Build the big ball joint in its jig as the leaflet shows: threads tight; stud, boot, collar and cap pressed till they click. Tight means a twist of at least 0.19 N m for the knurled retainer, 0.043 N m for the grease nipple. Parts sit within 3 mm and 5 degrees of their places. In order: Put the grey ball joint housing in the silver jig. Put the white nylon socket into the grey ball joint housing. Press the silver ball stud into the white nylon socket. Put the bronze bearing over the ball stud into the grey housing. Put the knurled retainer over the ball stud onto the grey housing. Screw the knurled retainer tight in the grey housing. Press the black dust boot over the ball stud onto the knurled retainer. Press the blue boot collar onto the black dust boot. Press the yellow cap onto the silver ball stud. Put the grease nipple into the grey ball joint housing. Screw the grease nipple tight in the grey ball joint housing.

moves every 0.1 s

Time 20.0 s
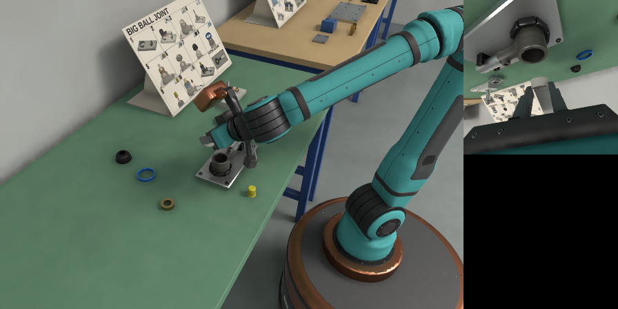C541 R485650439442562553433500426032

R524507475
R514511485
hold
R502504498
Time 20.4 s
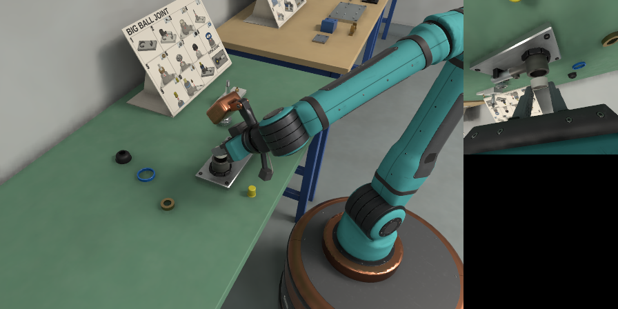C541 R491653432441562552434500425032

hold
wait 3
R501499499
R501500499
hold
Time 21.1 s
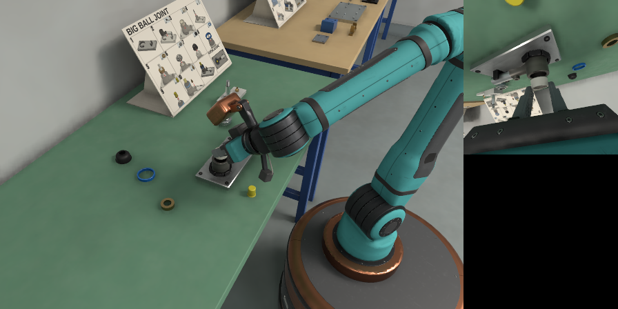C541 R491654432442563552434500425032

hold
hold
R500502500501500500500
R500504500
R500506500
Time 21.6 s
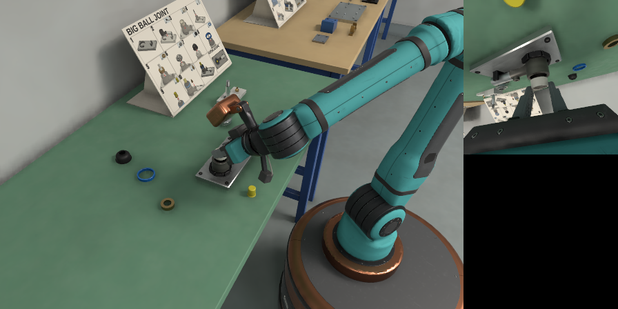C541 R491655432442562552434501425032

R500506500501500500500
R501505500
R501505499
R501503499
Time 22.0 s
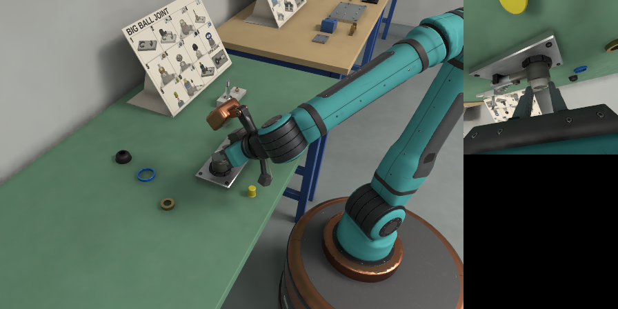C541 R491657432442562553434501425032

hold
hold
hold
R501499500500500500515
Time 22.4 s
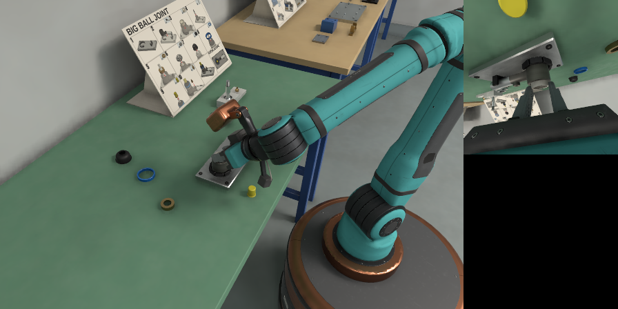C541 R491657432442562553434501425036

R501499500500500500513
hold
hold
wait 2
R501493508499500500500
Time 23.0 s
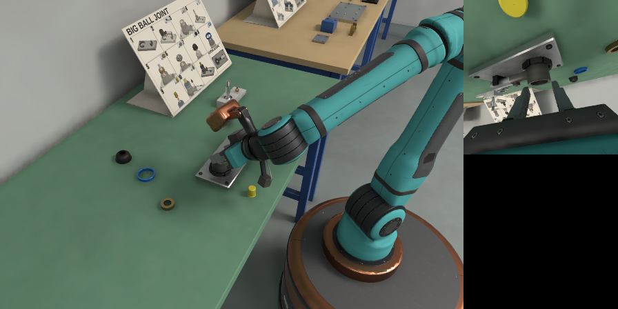C541 R491657432442562552434501425045

R502488517499499499497
R503484533498499498507
R503484546497498497497
R503484555497498497500
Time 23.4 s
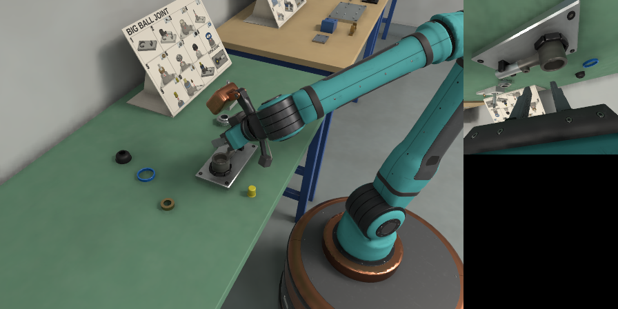C541 R491653445443566549435501424039

R504485558497498496500
R504487560497498496500
R504489560497498496495
R504489560497498497500
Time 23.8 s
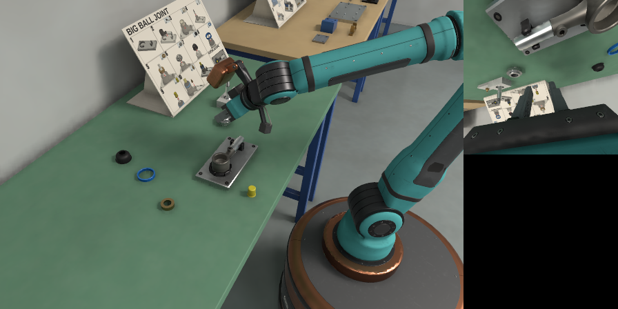C541 R492649467445571544438501422034

R504489560497498497500
R504490561497498496500
R504492563497498496495
R504493564497498496500
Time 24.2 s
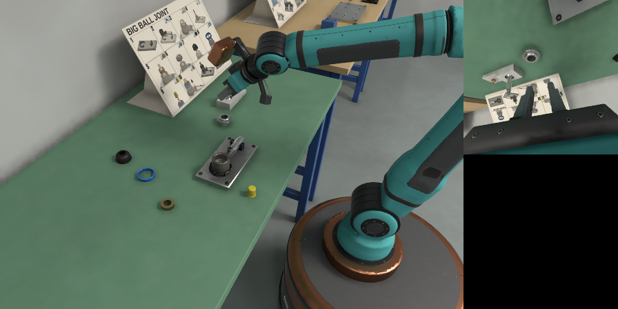C541 R493646489448576539440500420029

R504494564497498496500
R505495562497498496500
R504497560497498496500
R504501550498499496500
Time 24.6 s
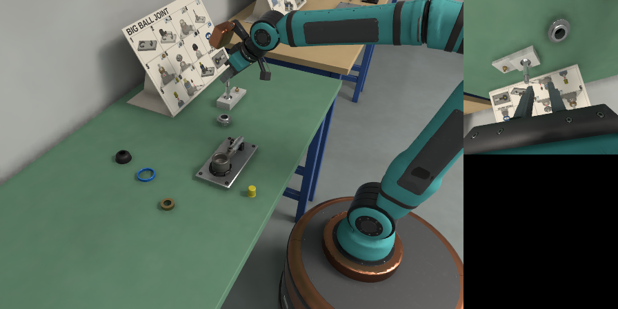C541 R494645511451580534443499418029

R503505537499499497503
R502505521
R502503510500500500494
hold
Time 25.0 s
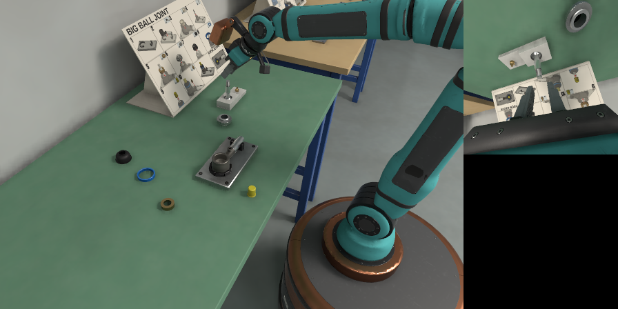C541 R494646519452581533443500418026

hold
hold
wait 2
R500505499
R499511498500500500497
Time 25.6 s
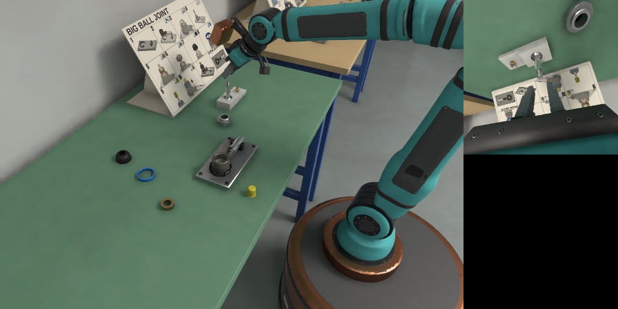C541 R494648519452581533443500418026

R499517498500500500507
R499518498
R500515499
R500510499
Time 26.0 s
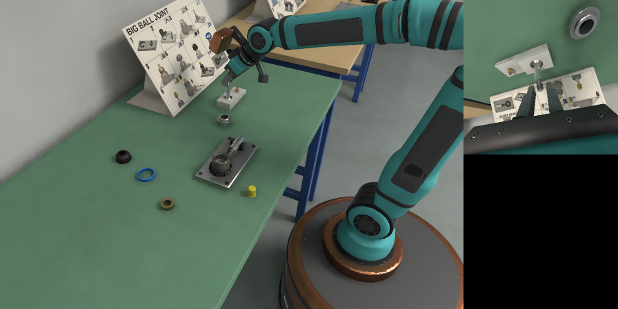C541 R493654518452581533443500418023

hold
hold
hold
R501499500500500500478
hold
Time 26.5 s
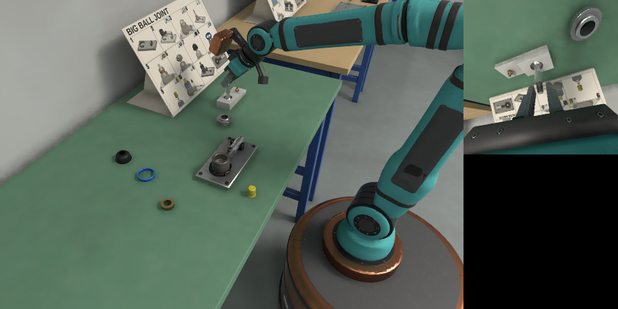C541 R493655518452581533443500418016

hold
hold
hold
hold
R501491499
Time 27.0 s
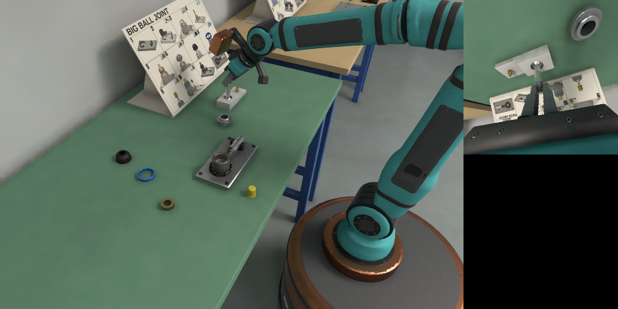C541 R493655519452581533443500418011

R501482499
R501474498
R501472495500499500500
R499475484500496500500
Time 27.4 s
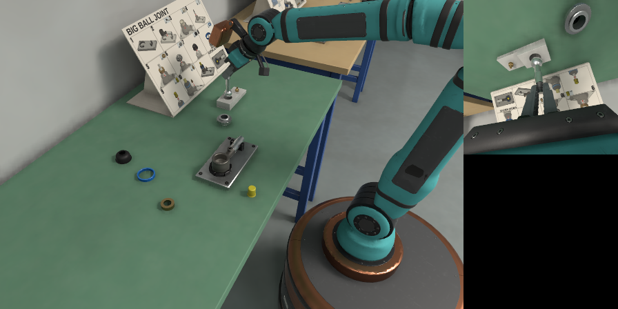C541 R494646517452581533444500417011

R498479470501492500500
R498483454500489500500
R498486444500487500500
R497489438500487500500
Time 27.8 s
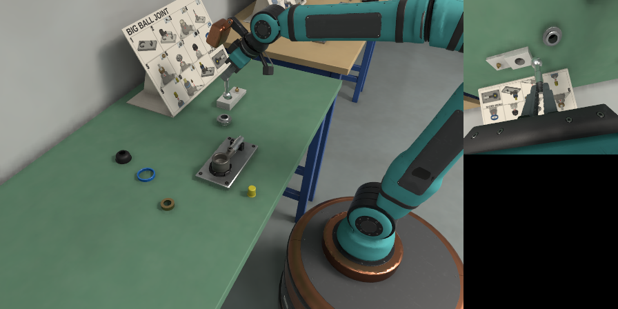C541 R493641501448581527455501411011

R497491436500486501500
R497492436499486501500
R498492436499485500500
R498493436499486500500
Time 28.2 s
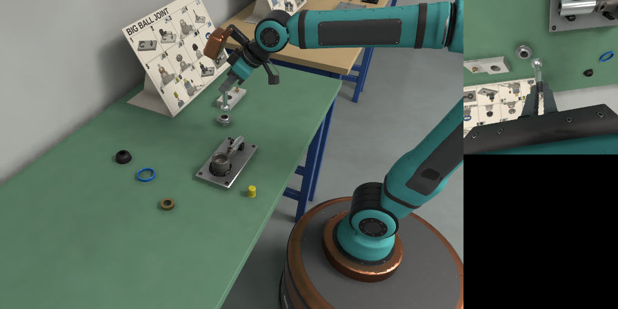C541 R492638478444581518471501404011

R497494436499486500500
R497495435499486500500
R498496435499485500500
R498497435499485500500
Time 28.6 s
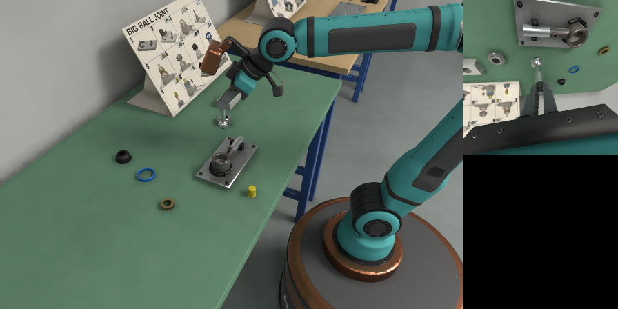C541 R491637455442581508488501401011

R498499436499486500500
R498501440499487500500
R499504448499488501500
R499508463499492501500
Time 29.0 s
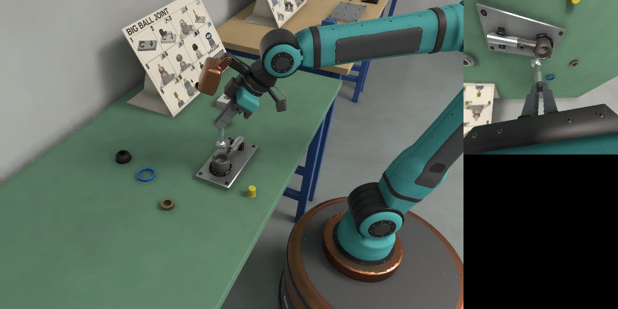C541 R490638435442581498503501400011

R500511479499495500500
R500509491
hold
hold
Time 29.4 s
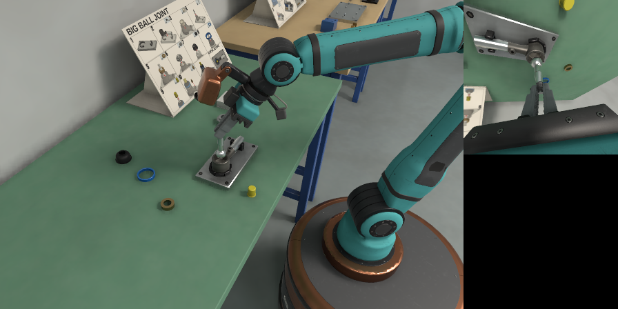C541 R490641431442581496506500400011

hold
R500503500
R500508500
R500515500
R501518500
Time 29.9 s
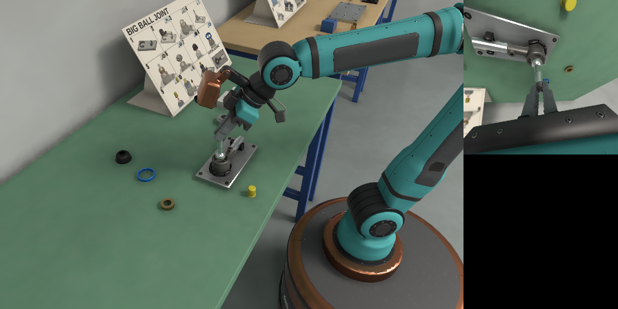C541 R490643431442581496506500400011

R501517500
R501512499
R501508499
R501506499
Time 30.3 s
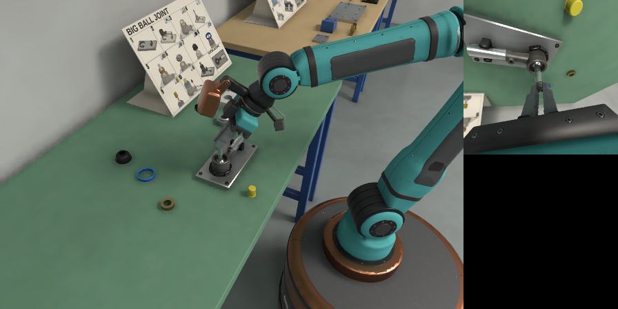C541 R489649431442581496506500400011

R501505500
hold
hold
R500502500
R500500499500500499516
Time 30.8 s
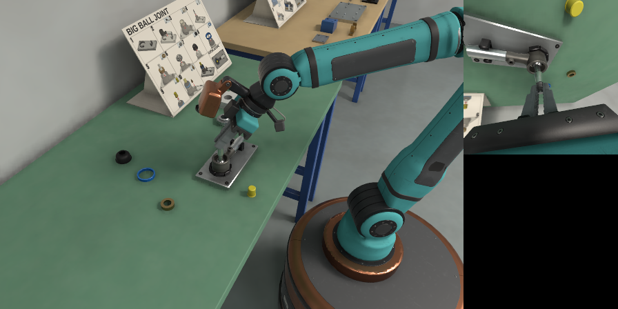C541 R490649431441581496506500400011

hold
hold
R501499500
hold
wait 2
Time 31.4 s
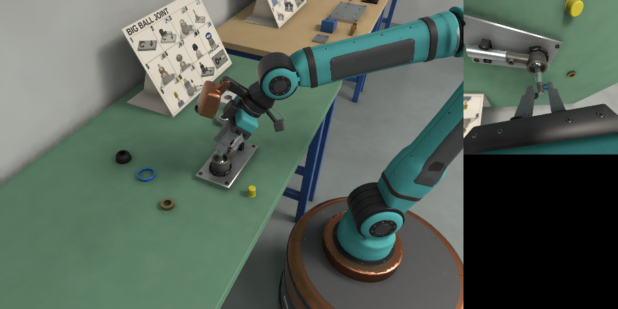C541 R490649431442581496506499400027

R500491498501500501504
R498482496
R491478490500498500500
R483482484500497500504
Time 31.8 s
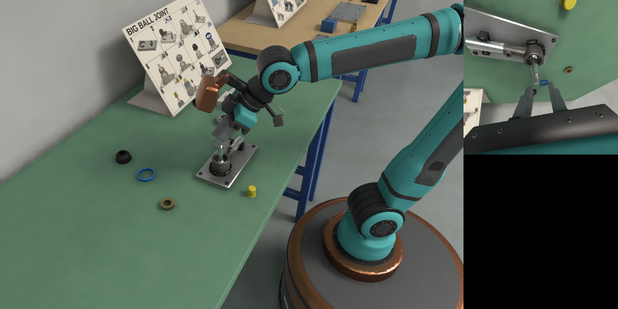C541 R488644429442581496507500400035

R474494475500496500500
R467505468500495501504
R463517464500494500500
R462524464500494500504
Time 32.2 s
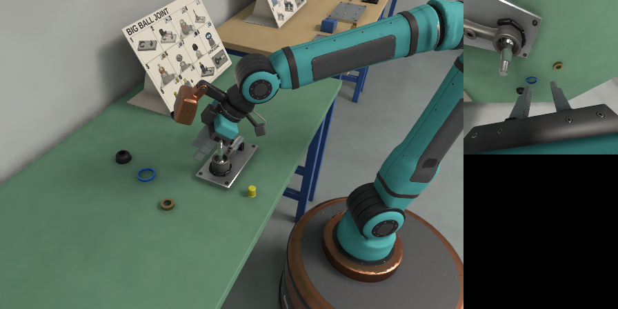C541 R476647418442581492514501401043

R464530465499494501500
R466532466499494501504
R469533469499494501500
R472533473500495501500
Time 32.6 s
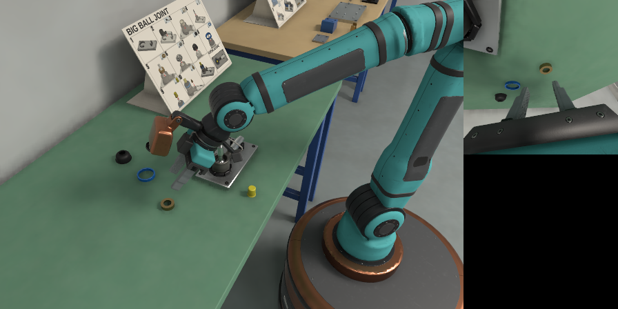C541 R463659406442581488521500402047

R480528480500496501500
R488522487
R496512494
hold
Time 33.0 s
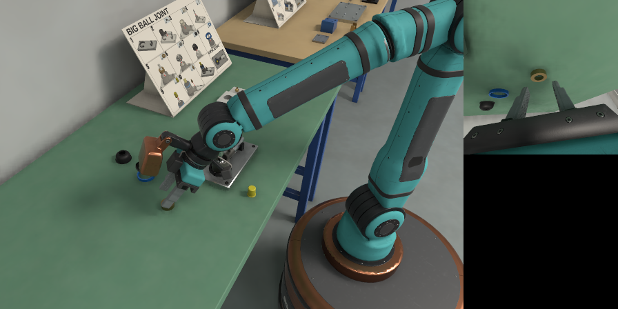C541 R458666402442581487523500403047

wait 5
R501498501
hold
hold
hold
R501505500500500500503
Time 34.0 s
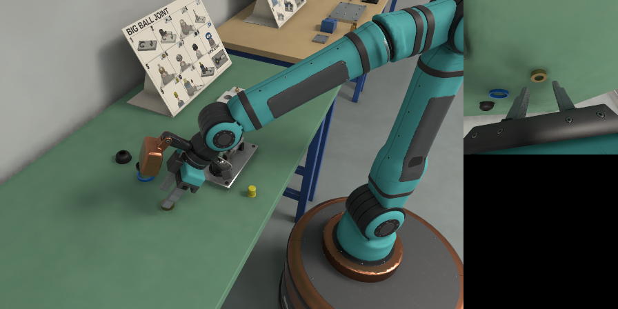C541 R458666402442581486523500403047

R500511500500500500497
R500514500
R500510500
R501505500
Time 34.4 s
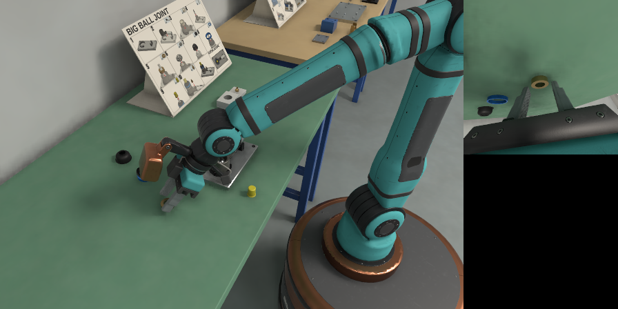C541 R458671402442581486523500403044

hold
hold
R501499500500500500460
R501499500500500500460
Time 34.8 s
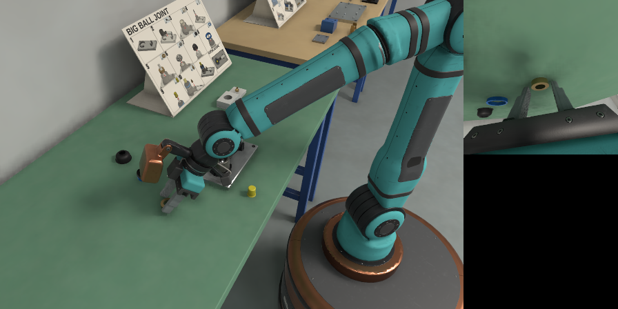C541 R458671402442581486523500403033

R501498500500500500467
hold
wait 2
R503490501
R505480504500501500500
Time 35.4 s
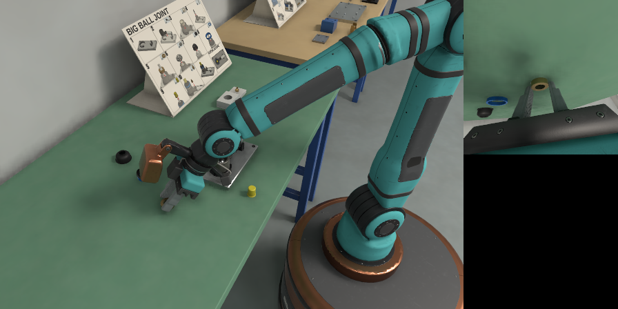C541 R458671402443581486523500403032

R512467511500503500500
R520460518500504500500
R529457525500505500500
R534459530500505500500
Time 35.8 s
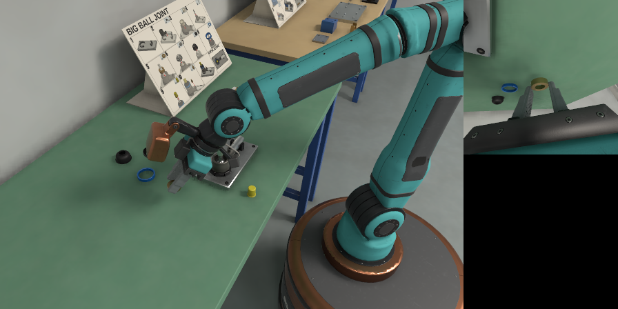C541 R464658407442581489519500402032

R537462533500506500500
R538465535500506500500
R540467536500506500500
R540470536500506500500
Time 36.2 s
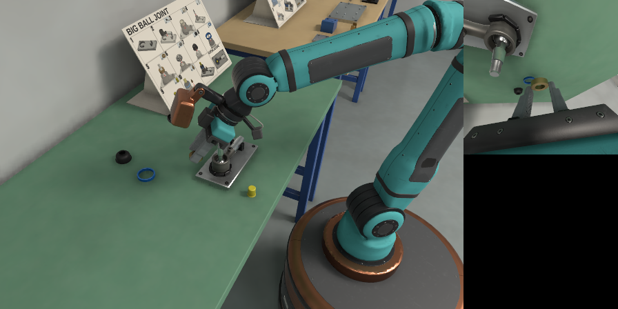C541 R477645420441581492512499401032

R538476533501505500500
R532484528501504500500
R522496519501503500500
R512506511
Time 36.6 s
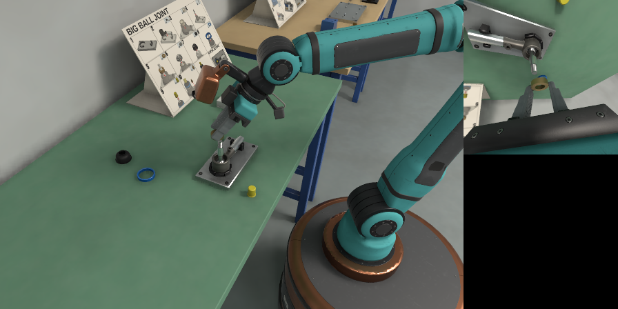C541 R488639430441580495507500400032

R505508504
hold
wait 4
R500499499
hold
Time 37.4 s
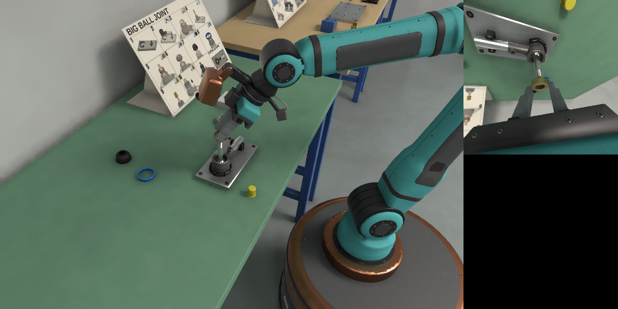C541 R490641432441581496506500400032

hold
R501499499
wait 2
R501504499
R501509499
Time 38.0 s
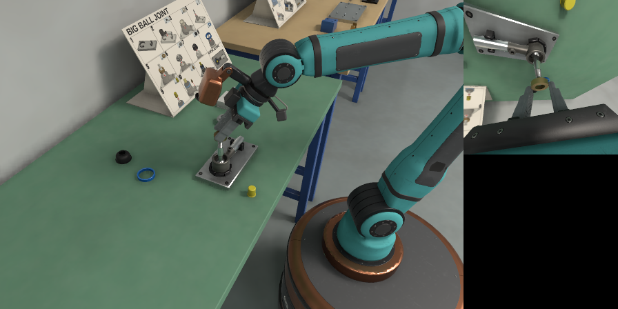C541 R490641431441581496506500400032

R500517499
R500522500
R501526500
R501527500
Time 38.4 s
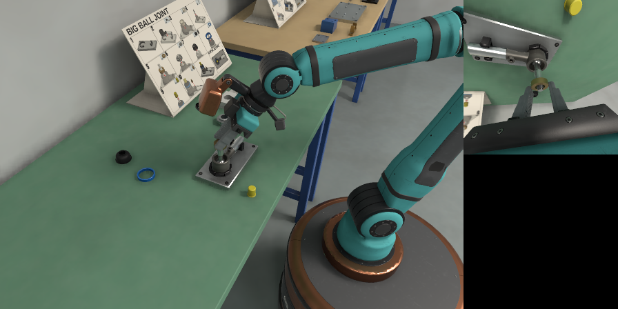C541 R490649431441580496506500400032

R501524499
R501519499
R501513499
R501509500
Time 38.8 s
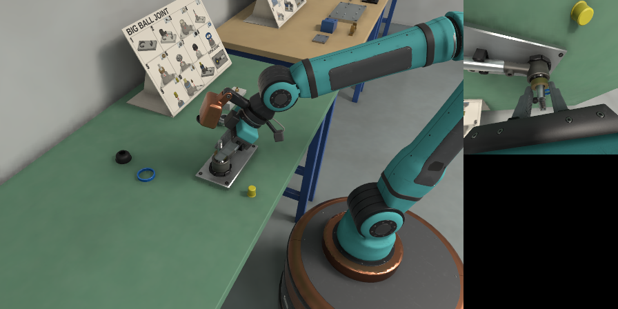C541 R490657431441580496506500400032

hold
hold
hold
R501499499500500500514
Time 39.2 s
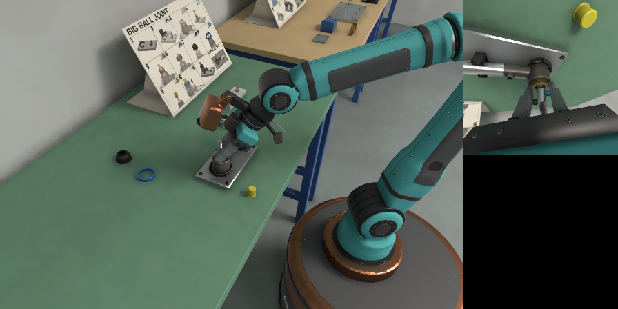C541 R490658431441581496506500400032

R501499499500500500512
hold
hold
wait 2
R501490500
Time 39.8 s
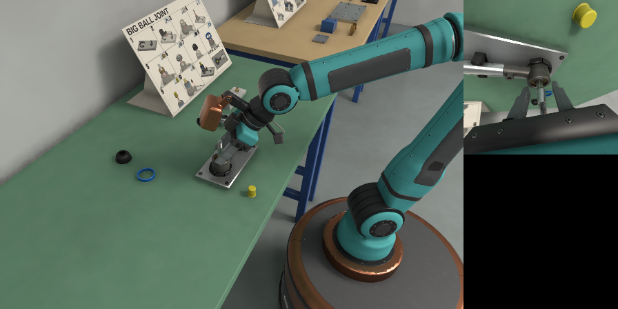C541 R490658431441581496506500400044

R503479501500500499505
R507466505501499496500
R512459510501497492500
R518461520502496489500
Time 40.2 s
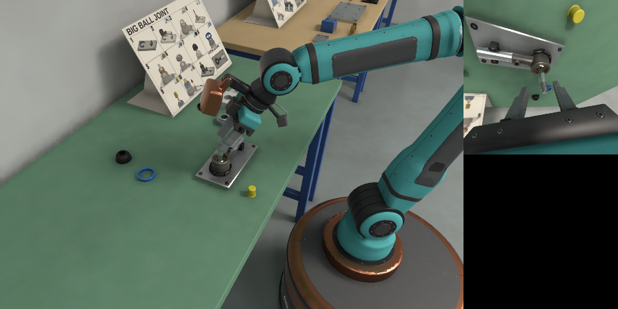C541 R493647434446584496508501400049

R523469530502496488500
R525483542502496487500
R523496550502496486504
R517509555503495485500
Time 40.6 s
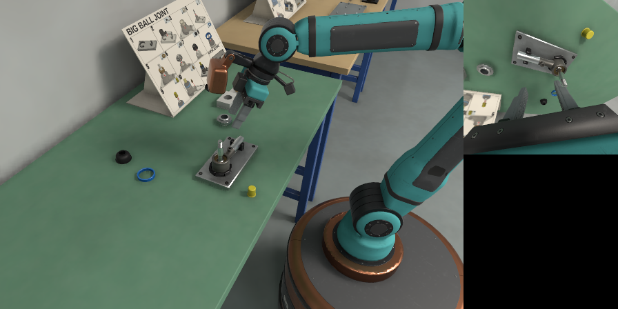C541 R501641449460592495514501401053

R511519557503495485503
R503525557503495485500
R498527557503495485500
R492529555503495484500
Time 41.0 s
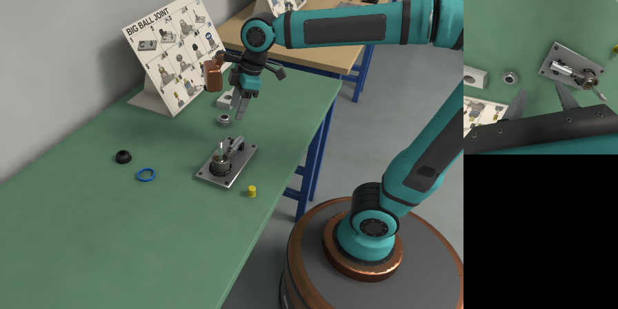C541 R501650469478597496521501402056

R488531552503495485505
R484531548504496485500
R483529543503496487500
R486525532503497490500
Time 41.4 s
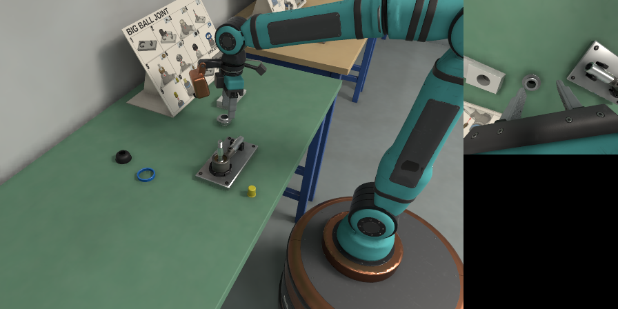C541 R495660486495600498526500404061

R490520521502498493500
R495512510
hold
hold
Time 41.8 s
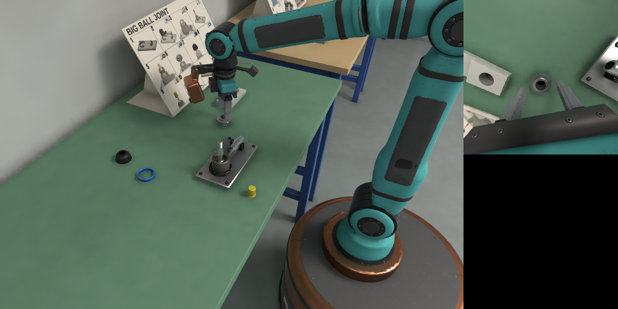C541 R493665490500600500527500404061

hold
R500508500500500500503
R500516499500500500496
R500519499
R501515499
